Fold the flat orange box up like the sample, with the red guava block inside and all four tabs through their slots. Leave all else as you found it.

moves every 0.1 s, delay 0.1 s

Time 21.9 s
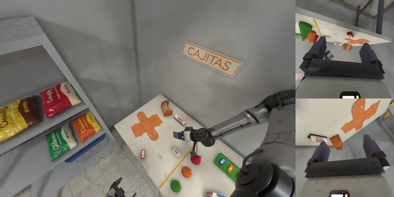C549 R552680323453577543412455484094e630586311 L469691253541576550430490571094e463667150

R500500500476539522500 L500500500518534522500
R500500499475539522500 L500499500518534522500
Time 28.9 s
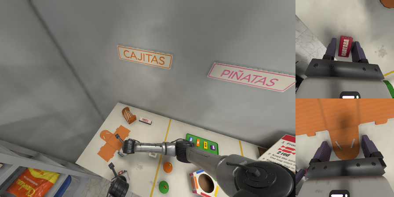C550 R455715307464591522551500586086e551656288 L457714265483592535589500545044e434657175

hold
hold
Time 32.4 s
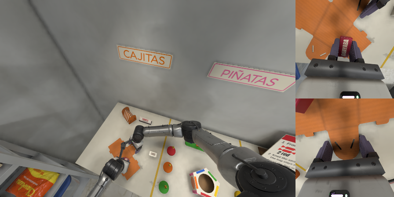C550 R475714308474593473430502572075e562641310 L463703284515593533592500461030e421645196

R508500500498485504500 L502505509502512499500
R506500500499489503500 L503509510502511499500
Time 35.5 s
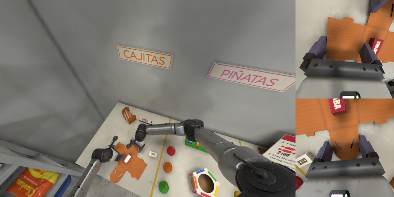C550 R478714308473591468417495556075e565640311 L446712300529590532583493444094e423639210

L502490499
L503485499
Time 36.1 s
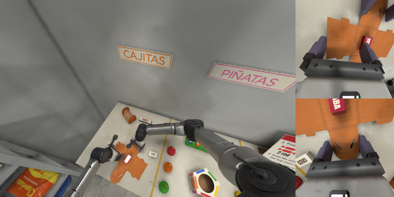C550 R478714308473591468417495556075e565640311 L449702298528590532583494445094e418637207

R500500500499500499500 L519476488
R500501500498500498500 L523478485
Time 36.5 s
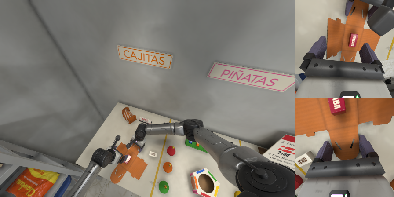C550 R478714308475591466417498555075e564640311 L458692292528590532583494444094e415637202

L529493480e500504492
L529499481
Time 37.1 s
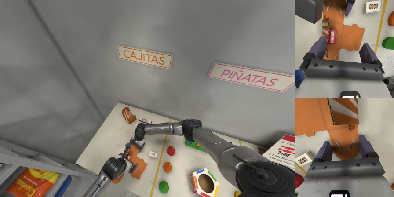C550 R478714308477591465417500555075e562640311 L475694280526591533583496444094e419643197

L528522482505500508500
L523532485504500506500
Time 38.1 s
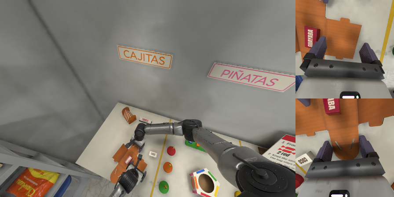C550 R478714308476591465417500555075e563640311 L484711274518590539583507444094e429651192

hold
R500499500498500497500 L498504501
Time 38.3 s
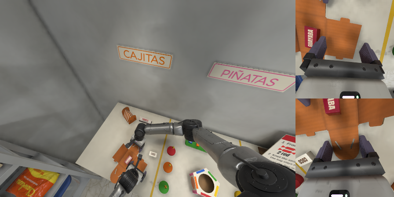C550 R478714308476591465417500555075e562640311 L484711274518590539583507444094e428651192

R500497500497500495500 L496508503
L494506504
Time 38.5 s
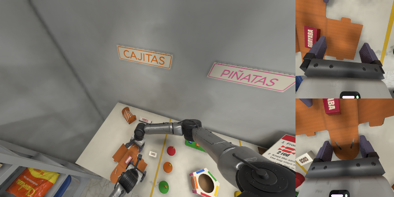C550 R478714308480591463417504555075e561640311 L484712275518590539583507444094e429651192

R500499501499500499500 L494502504
L496498503
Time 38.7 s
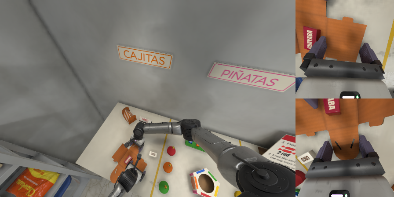C550 R478714308480591462417505555075e561640311 L482713275518590539583507444094e428651193

L498495501
L498489501
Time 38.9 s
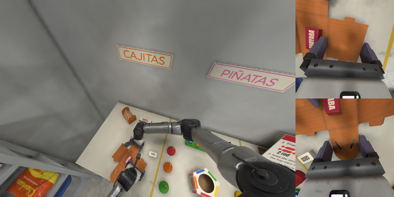C550 R478714308480591462417505555075e560640311 L482712276518590539583507444094e428651193

L497486502
L496482503
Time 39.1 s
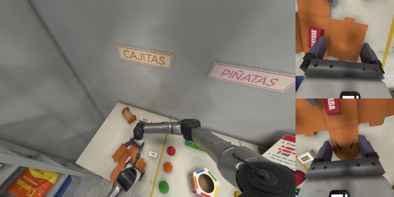C550 R478714308480591462417505555075e560640311 L482709276518590539583507444094e427650193

R500500500500500500500 L494479505
R500501499501500501500 L490476507e487489507
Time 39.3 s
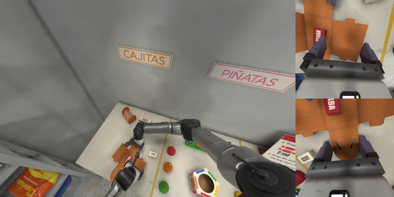C550 R478714308480591462417505556075e560640311 L480705277518590539583507444094e425649193

R500502499501500502500 L486474510
R501502499502500503500 L481475513
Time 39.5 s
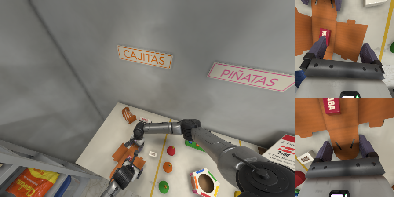C550 R478714308479591463417504556075e561640311 L478699278518590539583507444094e422646195

R501501500502500503500 L478477515
L474482518
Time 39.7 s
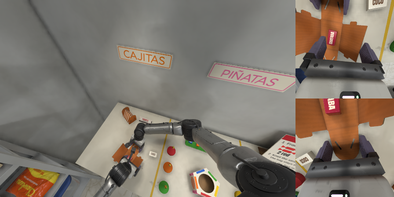C550 R478714308477591465417501556075e562640311 L473694281518590539583507444094e419643197

R499500500500499501500 L471487519
R499500500 L469493521
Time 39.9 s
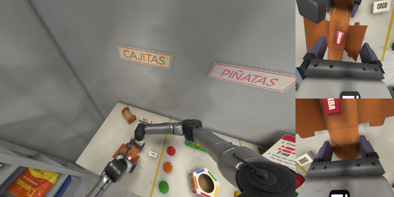C550 R478714308477591465417500556075e563640311 L467692285518590539583507444094e416640198

L470498520
L478502514499500499500
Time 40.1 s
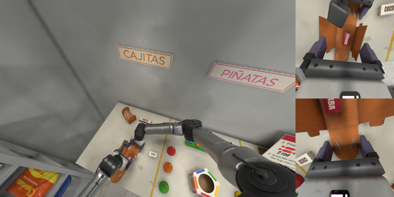C550 R478714308477591465417500556075e562640311 L461691290518590539583507444094e415638200

L485505507498500497500
L493510500498500496500
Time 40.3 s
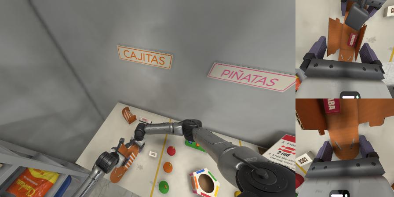C550 R478714308476591465417500556075e562640311 L458692292520591537583505444094e414637201

L498513495498500497460
L503511491498500498460
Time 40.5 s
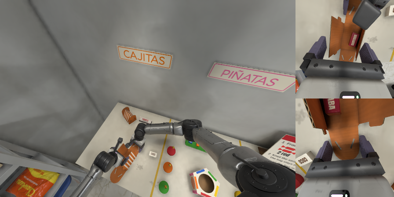C550 R478714308476591465417500556075e562640311 L457694291522591536583502444094e414637200

L506505489499500499460
L507502489
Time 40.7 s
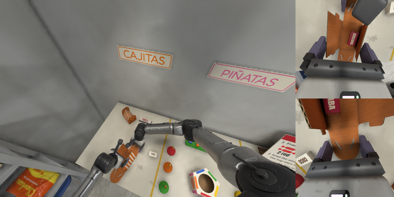C550 R478714308476591465417500556075e562640311 L458696289523591535583500444094e415638199

L507501489
L507501489500500500490
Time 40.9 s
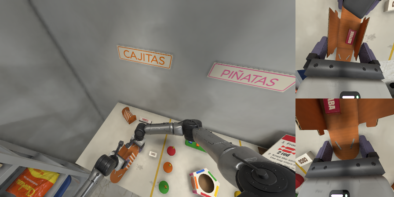C550 R478714308476591465417500556075e563640311 L459696286523591535583501444077e414639197

L507501490500500499490
L504501493500500499490
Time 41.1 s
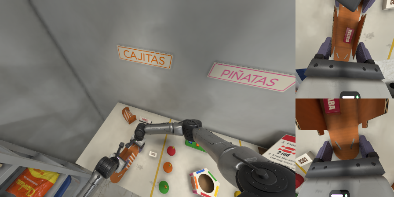C550 R478714308476591465417500556075e562640311 L461696284524591535583500444059e414639196

L501500498500500500490
L499500500500500501490
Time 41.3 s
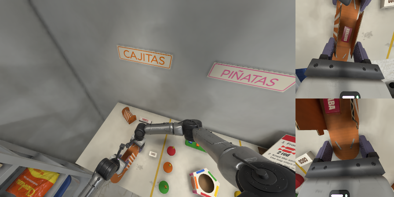C550 R478714308476591465417500556075e563640311 L461696283524590535583500444049e414640195

L500500501500500500490
L500500500500500500478
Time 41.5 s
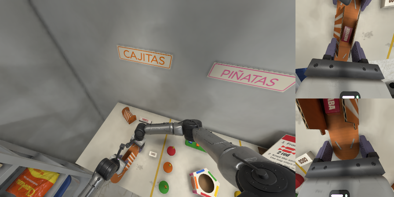C550 R478714308477591465417500556075e562640311 L461696284523591535583500444039e414640195

hold
hold
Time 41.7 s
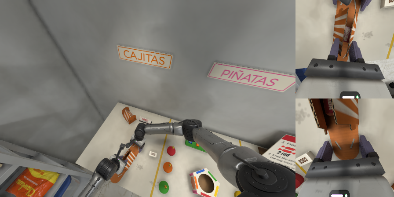C550 R478714308477591465417500556075e562640311 L461696283523591535583500444022e414640195

hold
hold
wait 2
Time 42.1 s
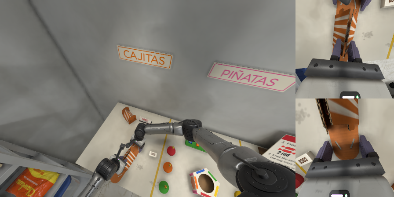C550 R478714308477591465417500556075e562640311 L461696283523591535583500444022e414640195

L499500500
L499500500500501500490
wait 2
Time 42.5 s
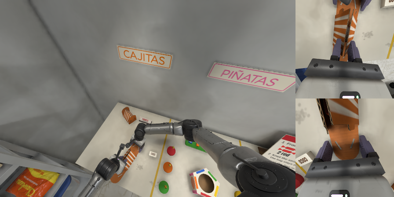C550 R478714308477591465417500556075e562640311 L461696283524591535583500444022e414639195

hold
hold
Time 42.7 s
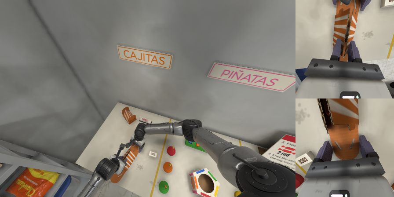C550 R478714308477591465417500556075e562640311 L461696283524591535583500444017e414639195

hold
hold
L500500500500500500495
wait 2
R500496500
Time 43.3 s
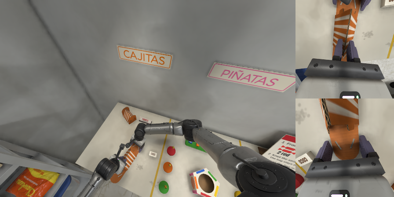C550 R478714308476591465417500556075e562640311 L461696283524591535583500444016e414639195

R500492499
R499487498
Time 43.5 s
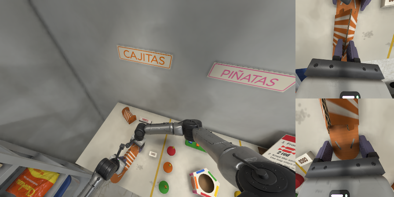C550 R478713308477591465417500556075e563640311 L461696283524591535583500444016e414639195

R498484497e503493507
R495481494500500500500 L499500501
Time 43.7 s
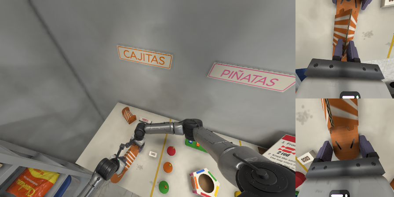C550 R477711308477591465417500556075e564639312 L461696283524591535583500444016e414639195

R493481491
R491483487
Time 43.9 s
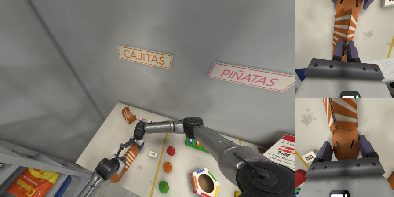C550 R476706307477591465417500556075e564637314 L461696284524591535583500444016e414639195

R491486485
R491490485
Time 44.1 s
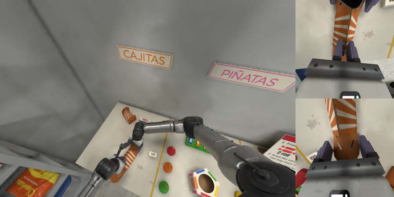C550 R475703304477591465417500556075e563637314 L461696283524591535583500444016e414639195

R491493486
R492495489 L500500500
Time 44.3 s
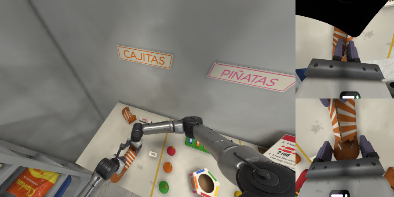C550 R473701301477591465417500556072e562638313 L461696284524591535583500444016e414639195

R494497492500500500497
R497499495
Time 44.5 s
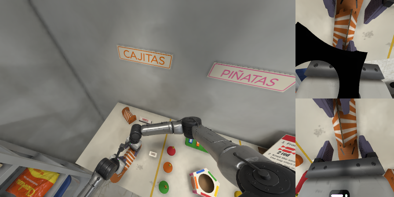C550 R471700299477591465417500556072e561638313 L461696284524591535583500444016e414639195

hold
hold
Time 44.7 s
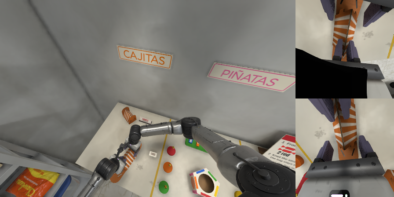C550 R471700298477591465417500556069e561638313 L461696284524591535583500444016e414639195

R500500500500500500497
hold
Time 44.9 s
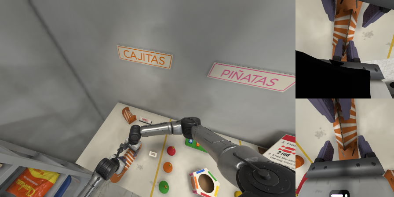C550 R471700297477591465417500556066e561638313 L461696284524591535583500444016e414639195

R500500500500500500520
hold
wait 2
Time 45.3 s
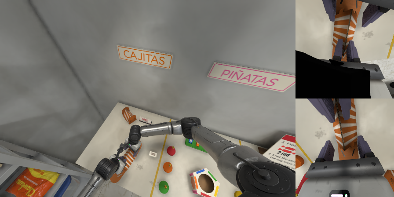C550 R471700297477591465417500556066e561638313 L461696284524591535583500444016e414639195

hold
hold
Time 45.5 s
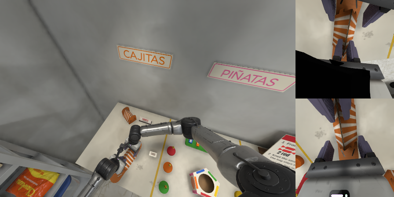C550 R471700297477591465417500556077e561638313 L461696284524591535583500444016e414639195

hold
hold
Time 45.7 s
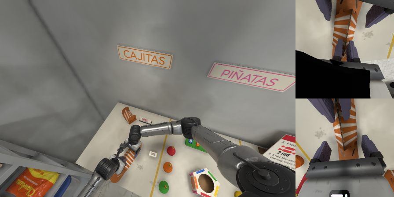C550 R471700298477591465417500556086e561638313 L461696284524591535583500444016e414639195

L500500500500500500510
L500500500500500500506
hold
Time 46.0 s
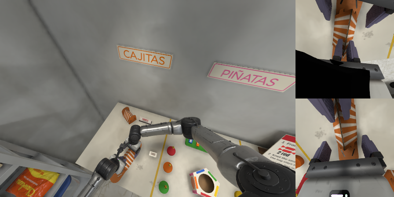C550 R471700298477591465417500556086e561638313 L461696284524591535583500444017e414639195

hold
hold
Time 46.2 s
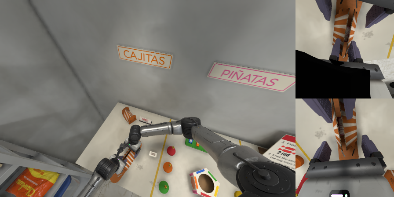C550 R471700298477591465417500556086e561638313 L461696284524591535583500444023e414639195

hold
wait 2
R505504509500501500500
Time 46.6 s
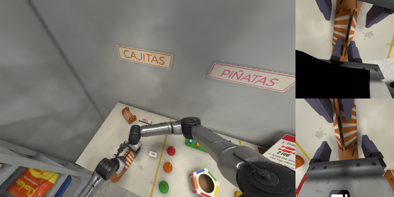C550 R471700298477591465417500556086e561638313 L461696284524591535583500444022e414639195

R510508517500502500500
R512512519500502500500
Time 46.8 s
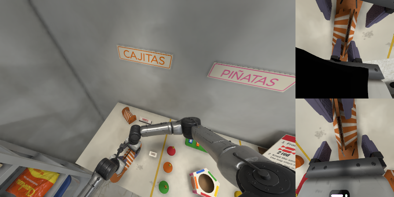C550 R472701300476591465417500557086e562638313 L461696283524591535583500444022e414639195

R511514516
R509516513
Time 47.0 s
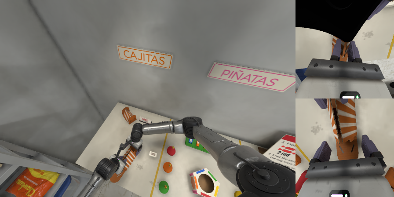C550 R474704304476591465418500557086e563638313 L461696284524591535583500444022e414639195

R507515511
R504510506
